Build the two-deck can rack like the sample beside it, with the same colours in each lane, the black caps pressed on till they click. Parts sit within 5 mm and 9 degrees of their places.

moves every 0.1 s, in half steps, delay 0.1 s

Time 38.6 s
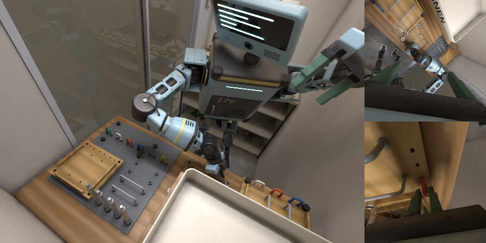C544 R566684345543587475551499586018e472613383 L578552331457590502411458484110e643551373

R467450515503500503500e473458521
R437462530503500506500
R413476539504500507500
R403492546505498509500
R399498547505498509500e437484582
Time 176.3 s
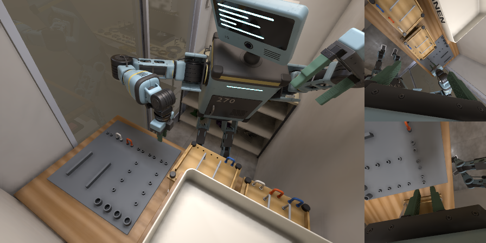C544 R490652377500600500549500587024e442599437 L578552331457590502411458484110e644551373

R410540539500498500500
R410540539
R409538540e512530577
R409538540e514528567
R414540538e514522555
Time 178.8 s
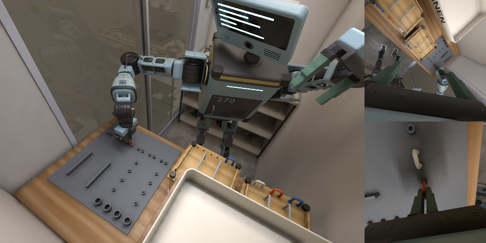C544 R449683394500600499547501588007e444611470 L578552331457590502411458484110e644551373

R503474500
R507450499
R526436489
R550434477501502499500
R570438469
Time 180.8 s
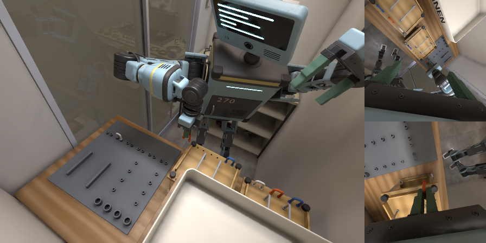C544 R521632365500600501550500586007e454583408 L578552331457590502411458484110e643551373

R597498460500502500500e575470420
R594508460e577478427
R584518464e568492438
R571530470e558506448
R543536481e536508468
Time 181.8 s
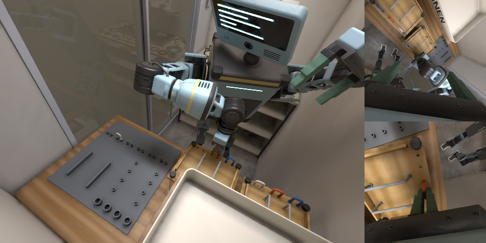C544 R550640354500600500551500586007e479579383 L578552331457590502411458484110e643551373

hold
R497504500
R497508500
R499508501
R500506500
R500506500
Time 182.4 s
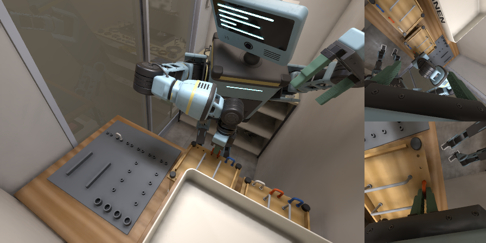C544 R549641354500600500551500586007e478579383 L578552331457590502411458484110e643551373

R500508500
R500508500
R500510500
R500510500
R500510500
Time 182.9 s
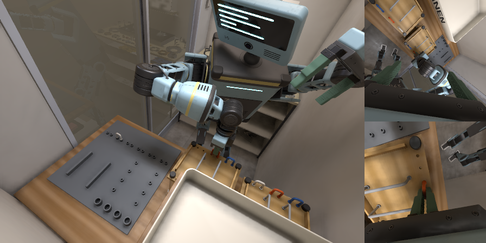C544 R550643354500600501551500586007e478580383 L578552331457590502411458484110e643551373

hold
hold
R500502500500500500511
hold
hold
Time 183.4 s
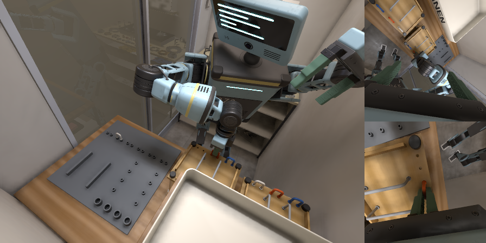C544 R550644354500600500551500586009e478581383 L578552331457590502411458484110e643551373

hold
R500494500
R500474500
R494452503
R469454513
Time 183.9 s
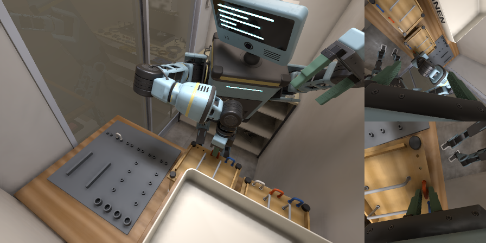C544 R549643354500600501551500586018e478580383 L578552331457590502411458484110e643551373

R437470527500500500503
R417494535e431506561
R407514539e426514571
R406526540501498501500
R407530542
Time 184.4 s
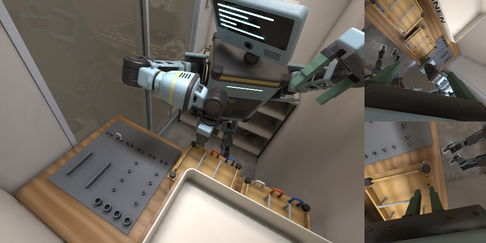C544 R533637361500600500551500586021e464580396 L578552331457590502411458484110e644551373

R407530542
R406530540
R406532540500498500500
R407532542
R407530542
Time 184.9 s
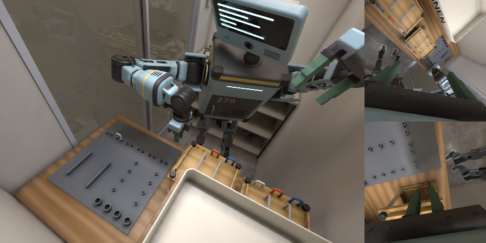C544 R508645371500600500550500587021e447591419 L578552331457590502411458484110e644551373

R409530540
R407530539
R407530539
R406530540501498501500
R407532542
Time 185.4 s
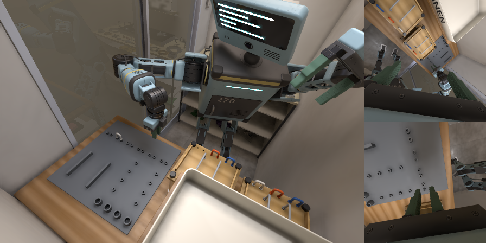C544 R483653382501600500549500587021e441603447 L578552331457590502411458484110e644551373

R406532540e511536584
R407530539499500501503e515534577
R407530539e517528567
R407528539500498500500e517520558
R407532542e516516548
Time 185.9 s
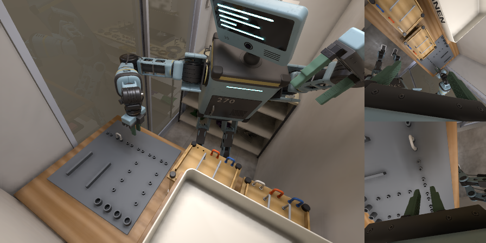C544 R458661392501600499549500587024e444611468 L578552331457590501411458484110e643551373

R409530540e516514543
R417534538e512508530
R430536531e509506521
R457542519e504506507
R481540507
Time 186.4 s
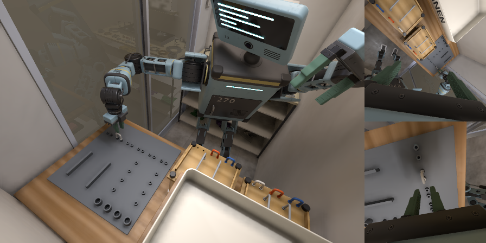C544 R435670402501600500548500588024e447615478 L578552331457590502411458484110e644551373

R496526501
R499508499
hold
hold
R500514500500498500497
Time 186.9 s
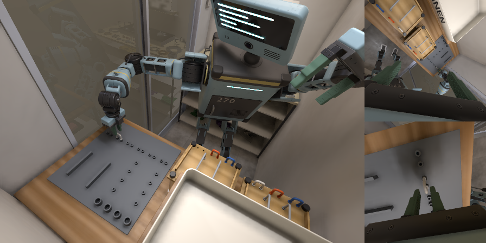C544 R433676403501600500548500588024e447615479 L578552331457590502411458484110e644551373

R500528500500498500492
R500534500
R500530500
R500518500
hold
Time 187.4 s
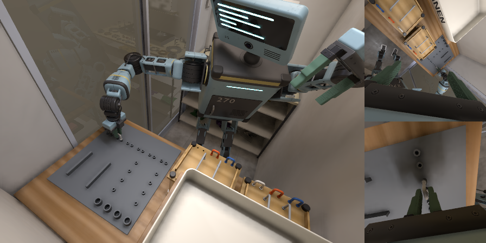C544 R433683403501600500547500588016e447614478 L578552331457590502411458484110e644551373

hold
R503500500499500501484
hold
R500500500500500500500
hold
R500496500
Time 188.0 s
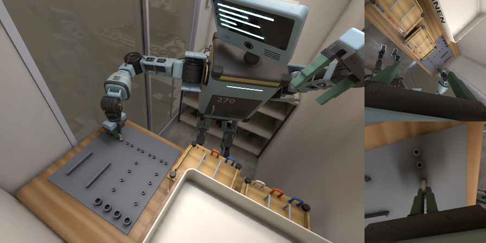C544 R433683403500600499547501588007e447614478 L578552331457590502411458484110e644551373

R500474500e501504501
R506450497e503506506
R529438486e500502500
R554438479e495494489
R573444469500502500500e491490479
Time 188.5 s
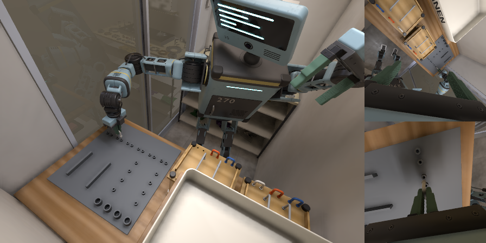C544 R435674402500600499547501588007e447615478 L578552331457590502411458484110e643551373

R586454465e488494467
R591454462
R590456464
R590458464501502499500
R590458461
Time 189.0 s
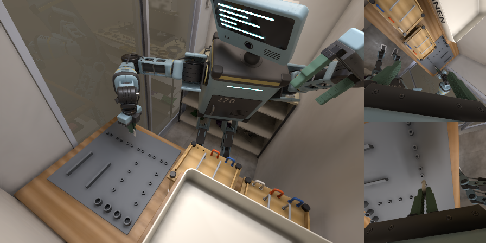C544 R458661393500600499548501588007e444612470 L578552331457590502411458484110e644551373

R589458462
R590456464
R590456464
R590456461499502499500
R590456461e506456405
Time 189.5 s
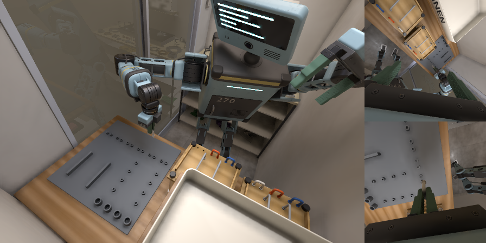C544 R482649384500600500549500587007e441603449 L578552331457590502411458484110e644551373

R590456464e516446404 Le501498501
R590456464
R590458464501502499500
R590456461
R591460462
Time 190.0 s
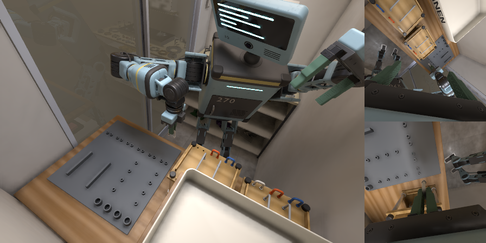C544 R506638374500600500550500587007e446590423 L578552331457590502411458484110e644550373

R593472461e554450415
R593488461500502500500
R584508466
R570526472
R541540483
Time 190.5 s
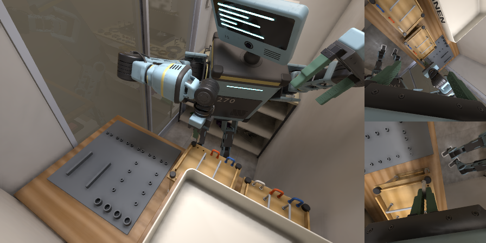C544 R530632365499600501551499586007e461579400 L578552331457590502411458484110e644550373

R516542493
R501528499
hold
hold
hold
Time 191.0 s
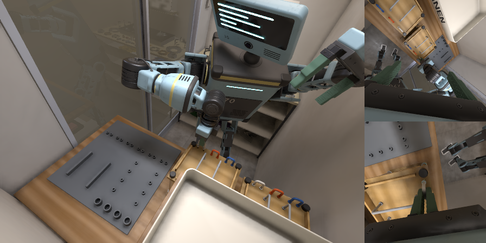C544 R535640362500600501551499586007e465581394 L578552331457590502411458484110e644550373

R500502500
R500506500
R500508500
R500508500
R500508500
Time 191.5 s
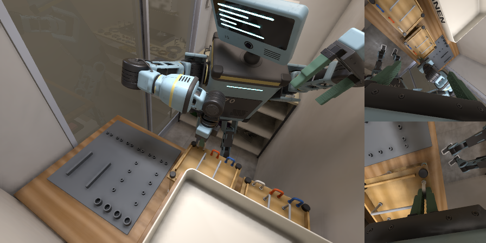C544 R536641362500600501551499586007e465582394 L578552331457590502411458484110e644550373

R500506500
R500506500
R500508500
R500510500
R500510500e499498501
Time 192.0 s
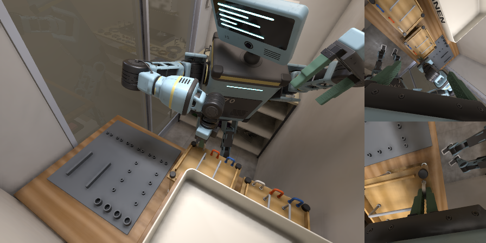C544 R536643362500600501551499586007e465583393 L578552331457590502411458484110e644550373

R500508500
R500504500499500501500
hold
hold
R500502500500500500511
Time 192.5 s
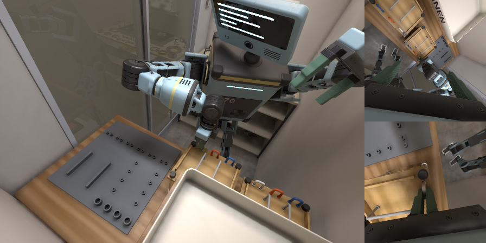C544 R536645362500600500551500586007e465582393 L578552331457590502411458484110e644550373

hold
hold
hold
R500496500
R500476500
R496454501500500500505
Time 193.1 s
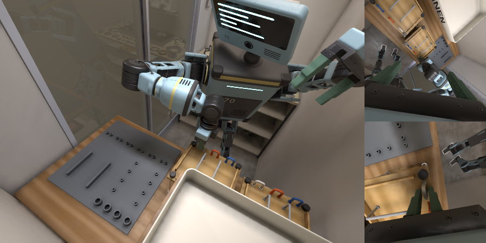C544 R536645362500600500551500586018e465582393 L578552331457590502411458484110e644550373

R470450504
R442458506500500500506
R419478508
R406494509500500500506e446520571
R401502509e447526575
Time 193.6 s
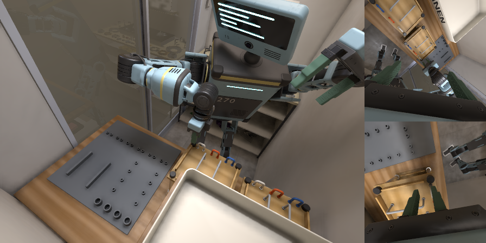C544 R525634363500600500551500586029e458581402 L578552331457590502411458484110e644550373

R401500509500500500506e455530574
R399500511e462530573
R399502511501500501506e467528570
R402502511
R406502509499500501503
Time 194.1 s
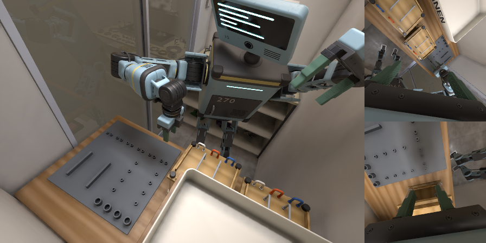C544 R498634366500600500551500586047e447589422 L578552331457590502411458484110e644550373

R423500507
R445500506
R472500502501500501500
R492500500
hold
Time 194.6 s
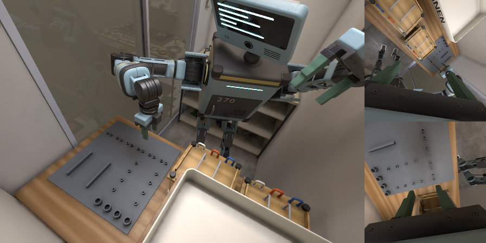C544 R481635367500600500551500586050e443594433 L578552331457590502411458484110e644550373

hold
hold
hold
hold
hold
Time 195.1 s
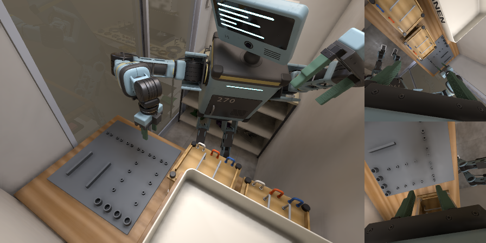C544 R481635367500600500551500586050e443594433 L578552331457590502411458484110e644550373

hold
hold
hold
hold
hold
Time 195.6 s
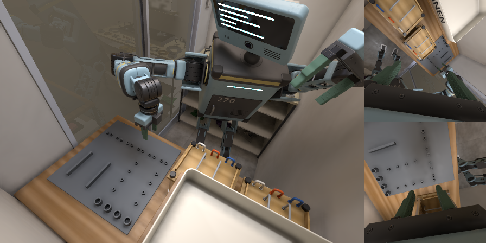C544 R481635367500600500551500586050e443594433 L578552331457590502411458484110e644550373

done
